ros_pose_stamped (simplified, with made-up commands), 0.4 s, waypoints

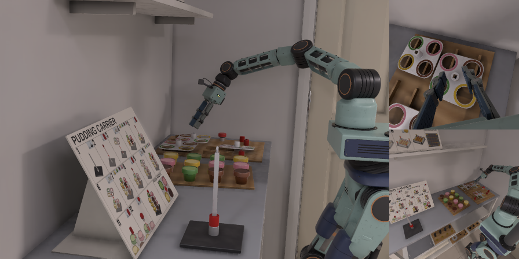R 630 -379 95, 48 28 -83, 50 -87 0, 42. Base. Camera 378 1590 474, 13 -97 -20, -99 -14 3
pose: {position: {x: 0.6305, y: -0.3793, z: 0.0953}, orientation: {x: -0.925, y: -0.245, z: -0.282, w: 0.075}}
gripper: {position: 0.0420}
base: {forward: 0.0000, left: 0.0000, turn_left: 0.000}

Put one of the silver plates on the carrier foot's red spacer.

pose: {position: {x: 0.6327, y: -0.3752, z: 0.0543}, orientation: {x: -0.925, y: -0.242, z: -0.282, w: 0.074}}
base: {forward: -0.0001, left: 0.0001, turn_left: 0.000}
